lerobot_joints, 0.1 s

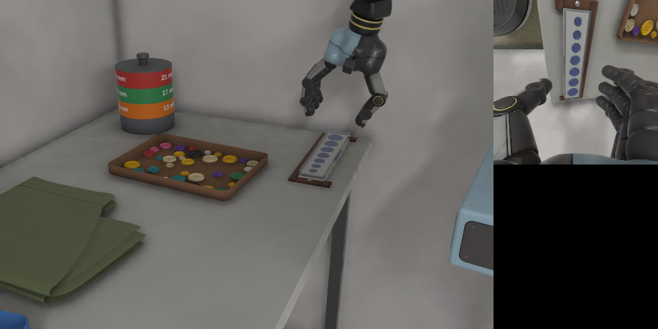R joints 32 8 10 142 -6 15 -25, 483 -171 125, 25 -11 -96, 96 17 23, 79, tips 0 -53 176, 30 50 178, 0 50 178, -30 50 178. Torso joints 436. Base. Camera 108 836 479, 46 -78 -42, -86 -51 0
{"j1.pos": 31.6, "j2.pos": 7.6, "j3.pos": 10.2, "j4.pos": 141.7, "j5.pos": -6.5, "j6.pos": 15.0, "j7.pos": -24.7, "grip.pos": 52, "thumb_x.pos": 0.0, "thumb_y.pos": -52.6, "thumb_z.pos": 175.6, "index_x.pos": 30.3, "index_y.pos": 50.5, "index_z.pos": 178.3, "middle_x.pos": 0.0, "middle_y.pos": 49.8, "middle_z.pos": 177.7, "ring_x.pos": -30.3, "ring_y.pos": 50.1, "ring_z.pos": 177.9, "t1.pos": 435.6, "forward.pos": 0.0, "left.pos": 0.0, "turn_left.pos": 0.0}

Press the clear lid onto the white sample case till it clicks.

{"done": true}
